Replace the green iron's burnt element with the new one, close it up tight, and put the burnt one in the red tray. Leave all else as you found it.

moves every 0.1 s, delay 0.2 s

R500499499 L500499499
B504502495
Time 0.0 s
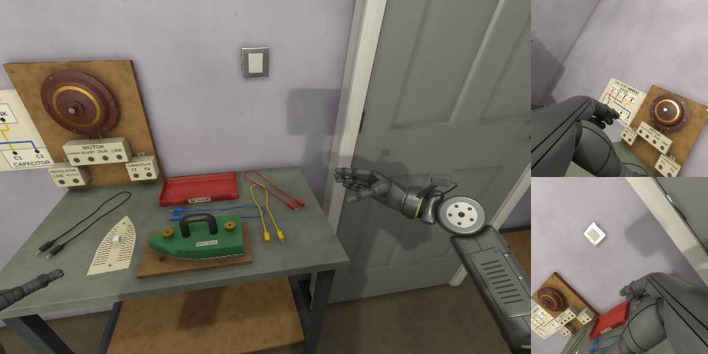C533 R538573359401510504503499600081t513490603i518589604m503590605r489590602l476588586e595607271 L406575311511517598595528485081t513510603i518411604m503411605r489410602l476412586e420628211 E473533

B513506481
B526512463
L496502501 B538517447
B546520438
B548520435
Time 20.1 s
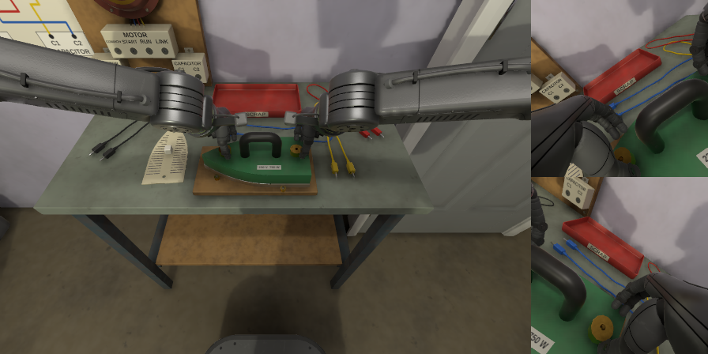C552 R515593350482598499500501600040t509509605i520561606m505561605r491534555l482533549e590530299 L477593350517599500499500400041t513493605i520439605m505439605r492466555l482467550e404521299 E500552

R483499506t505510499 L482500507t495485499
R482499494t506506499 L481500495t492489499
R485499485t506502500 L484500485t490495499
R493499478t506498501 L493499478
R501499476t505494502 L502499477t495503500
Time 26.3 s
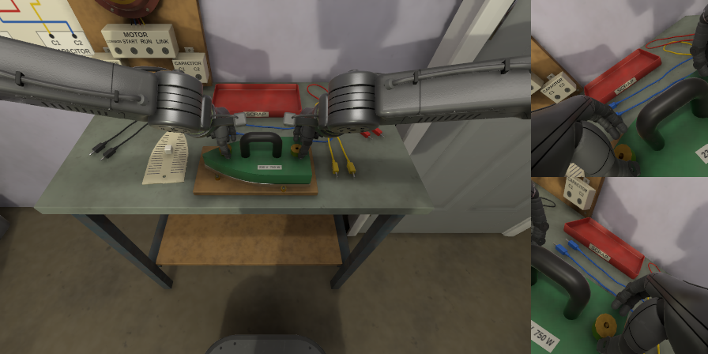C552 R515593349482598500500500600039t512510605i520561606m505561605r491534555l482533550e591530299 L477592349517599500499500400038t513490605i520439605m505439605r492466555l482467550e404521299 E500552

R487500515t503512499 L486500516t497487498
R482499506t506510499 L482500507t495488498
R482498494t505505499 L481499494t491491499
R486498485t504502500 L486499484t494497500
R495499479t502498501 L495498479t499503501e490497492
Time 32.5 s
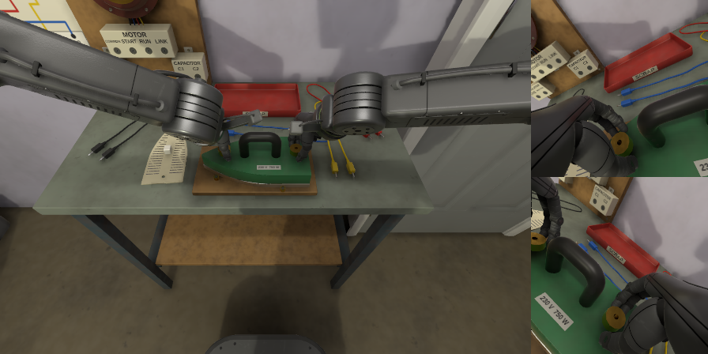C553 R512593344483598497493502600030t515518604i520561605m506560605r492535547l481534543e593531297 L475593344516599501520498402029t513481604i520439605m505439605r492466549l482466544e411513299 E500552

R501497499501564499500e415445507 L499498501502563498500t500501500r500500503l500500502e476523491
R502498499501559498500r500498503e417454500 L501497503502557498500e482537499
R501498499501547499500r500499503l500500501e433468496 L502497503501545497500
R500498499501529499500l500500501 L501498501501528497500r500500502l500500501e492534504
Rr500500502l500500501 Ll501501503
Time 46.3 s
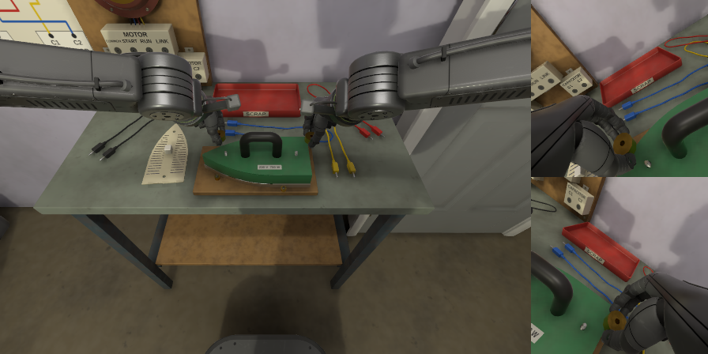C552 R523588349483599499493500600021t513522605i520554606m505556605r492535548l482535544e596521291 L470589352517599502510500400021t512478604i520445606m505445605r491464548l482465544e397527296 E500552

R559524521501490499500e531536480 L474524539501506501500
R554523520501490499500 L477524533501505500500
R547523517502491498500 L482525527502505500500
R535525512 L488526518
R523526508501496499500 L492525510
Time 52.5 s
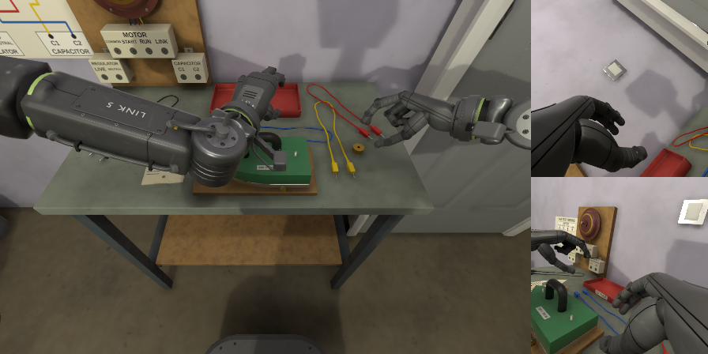C553 R544574337437577507468466588036t512515605i520564606m506563606r492533555l482533550e623547253 L499569352523567570475574437039t535474604i521419604m505424608r492468562l482468552e410533306 E500552

Lt490463472i500486488m499475483l485436498
Lt490485489i500496496m499494494r500472487l495467491
Lt496497499i499508505m500502501r501496497l499488492
Lt501501501i498524511m500518510r501510506l501501500
Lt503503502i498541507m500537510r502527510l503512505
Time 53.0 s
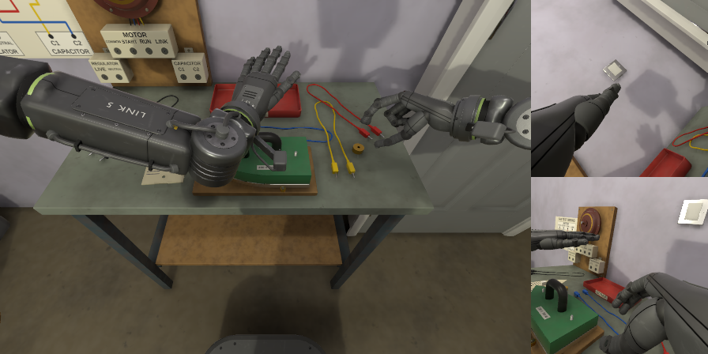C553 R544574337437577507468466588036t512515605i520564606m506563606r492533555l482533550e623547253 L499569352523567570475574437023t550415563i522383585m504375590r485383586l465403578e410533306 E500552

Lt501503503i498539499m500546502r503542504l506529505
Li499527493m500536494r502539496l506533500
Lt502503502r501523494l505525495
hold
Lr500503498l501505497
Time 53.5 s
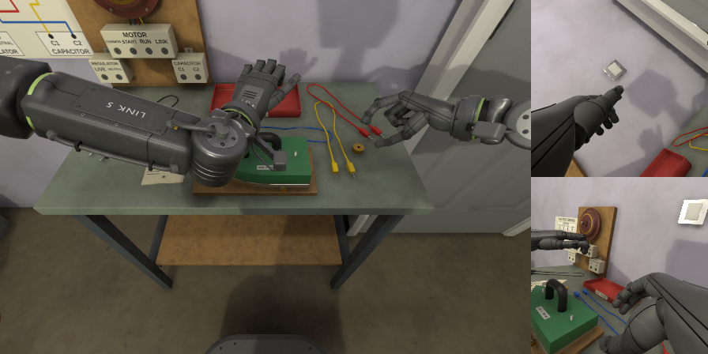C553 R544574337437577507468466588036t512515605i520564606m506563606r492533555l482533550e623547253 L499569352523567570475574437000t552418567i520432589m504428594r489431591l472437580e410533306 E500552

Ll500502498
Rt500497500i499503500m499496498
Rt500490501i497512501m498485489
Rt500481500i495520500m499475473
Rt501478498i495521498m500479465
Rt501483497i496514497m501489470
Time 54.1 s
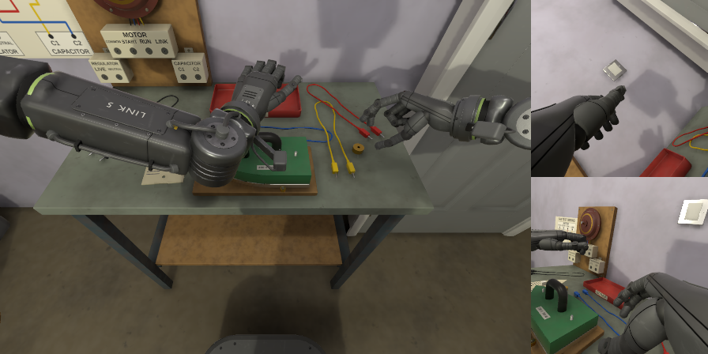C553 R544574337437577507468466588040t512509606i518571607m504553599r492533555l482533550e623547253 L499569352523567570475574437000t554420567i519433588m504429594r489434589l473442576e410533306 E500552

Ri497506498m501497486
Rt500496499m501498494
Rm500500497
hold
Rt500508502i500498501m500501498 L499501499i500506497m500507497r501507497l501506497
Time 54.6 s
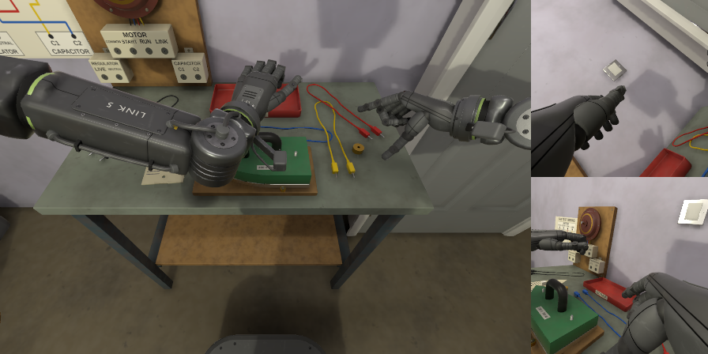C553 R544574337437577507468466588060t513489603i513589604m505536565r492533555l482533550e623547253 L499569352523567570475574437000t554420567i519433588m504429594r489434589l473442576e410533306 E500552

Rt500514501i500492501 L498508499i500505496m500506496r500505496l500504497
Rt500516501i500489501 L498516500t499499499i500505497m500505496r500505497l500504497
Rt500512500i500488501 L498526500499500499500t498498499i500503498m500504498r500503498l500502499
Rt500511500i500488500 L498533500t496498499i500503498m500504498r500503498l501502499e503521505
Rt500513500i500488500 L498537499t501501500i500502500m500503500r500503499e504522505
Rt500513500i500489500 L499537499m500501500l500501500e505524505
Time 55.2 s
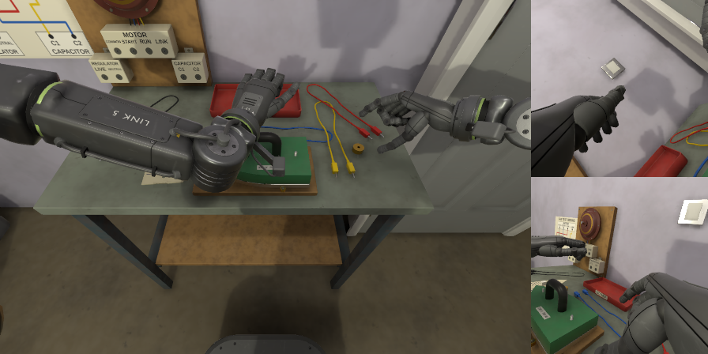C552 R544574337437577507468466588038t513506605i513576605m505537562r492533555l482533550e623547253 L499575353524568570475574437000t553419567i519439584m504437589r489441585l474447573e410538308 E500552

Ri500489500 L499535498e507523505
Rt500502499i500496499l500500499e500497501 L500531498e503527503
Rt500498500i500498500l501500500e500497501 L499526499e500526501
Rt500499500i500498500 L499520499e498526499
Rt500505499i500493499m500500499r500500499l500500499 L498512499e499516499
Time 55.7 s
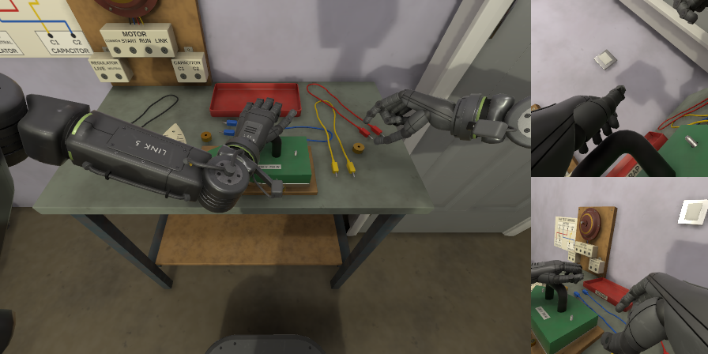C553 R544574337437577507468466588017t513519604i513561605m505537562r492533555l482533550e623546253 L499589353524568569475573437000t554420567i519441584m504439589r489443584l474449573e412548309 E500552

Rt500501500i500498500m499500500r500501500l500500501
Rt500503500i500498500m499500500l499500500 L499502499t499499500
Rt501506499i501495499m500500498r500501498l500500499
Rt500501500i500499500m500500501r500499500l501500500
Rt500498500i500502500r500499501l501500500
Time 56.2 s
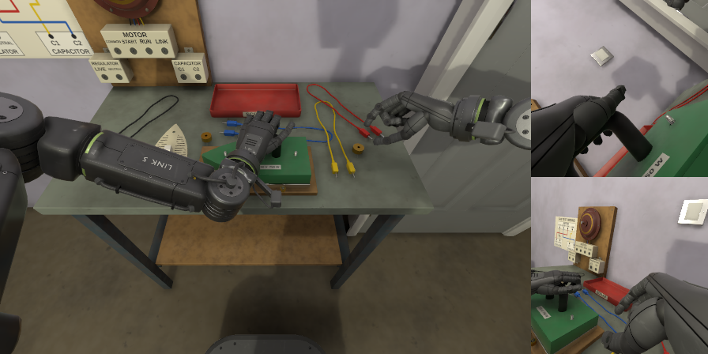C552 R544574337437577507468466588014t513521604i513558605m505537562r492534555l482533550e623546253 L498594353524568569475573437000t554420567i519441584m504439589r489443584l474449573e412552309 E500552

Rr500500501 Lt500500501i499508492m500509492r501509492l501507493
hold
Lt499500500i500508492m500509491r501508492l501506493
Lt499500500i500506492m500507491r500506491l501504493
Li500505492m500506491r500505491l500504492
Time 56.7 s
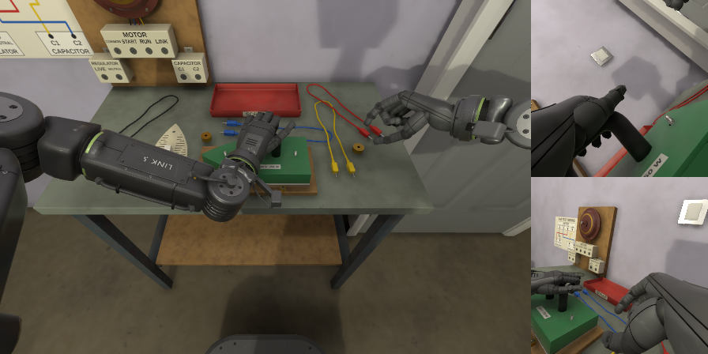C552 R544574337437577507468466588015t513520604i513559605m505537563r492534555l482533550e623546253 L498594353524568570475573437000t555420567i519447578m504445583r490450578l475454568e412552309 E500552

Li500505491m500506490r500505491l501503492
Li500505491m500506490r500505490l500503492
Li500500501m500506490r500505490l500503492
Lm500505490r500504490l500500501
Li500500499m500500499r500500499l500500499
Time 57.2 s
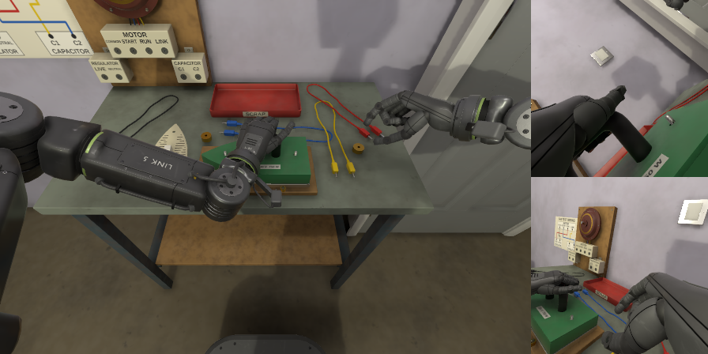C553 R544574337437577507468466588015t513520604i513559605m505537563r492534555l482533550e623546253 L498594353524568570475573437000t554420567i519455567m504456567r490459563l476460555e412552309 E500552

Li500501498m500500499r500500499
Li500501497m500500497r500500498l500500499
Li500502496l500500499
Li500502495m500500496r500500497l500500498
L499497499m500500496r500500497
L499492499t499499500i500502495m500501495r500500496
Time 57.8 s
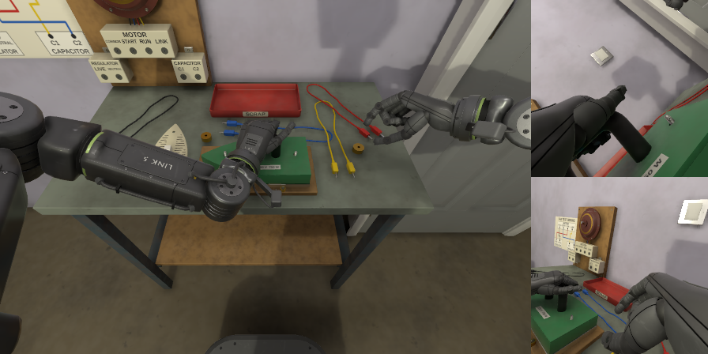C553 R544574337437577507468466588015t513520604i513559605m505537563r492534555l482533550e623546253 L498594353524568570475573437000t555420567i519455566m504459563r490461559l476460555e412552309 E500552

L499485499
L499479498m500500495
L499475498i500501495m500500495r500500496l500500498
L499473498e496483498
L499474499i500501495r500500496e497483498
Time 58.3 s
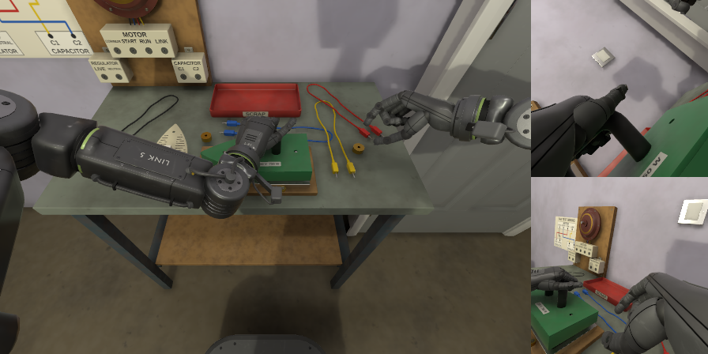C553 R544574337437577507468466588015t513520604i513559605m505537563r492534555l482533550e623546253 L498590353524568570475574437000t557421567i519457565m504459561r490461558l476461554e411550309 E500552

L499477499m500500495l500500498e497484498
L499483499i500501495r500500496e500487499
Le499494499
Li500501495m500500495
L499498499r500500496l500500498
